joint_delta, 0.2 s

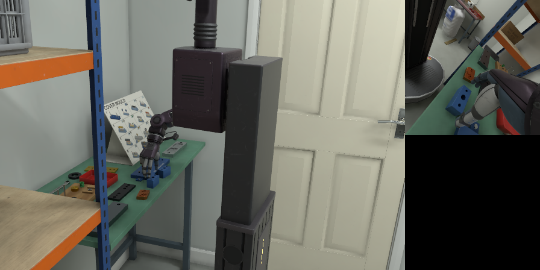R joints 26 60 -57 90 102 -57 -87, 357 -237 59, 0 0 -100, -8 100 0, 74, tips 13 -4 105, 20 83 105, 5 83 105, -8 34 56, -18 33 50. Torso joints 797. Base. Camera -370 1015 663, 36 -88 -30, -92 -39 4

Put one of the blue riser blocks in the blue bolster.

R492487498478494511491501t500500500i500500500m500500500r500500500l501500500 B500500500
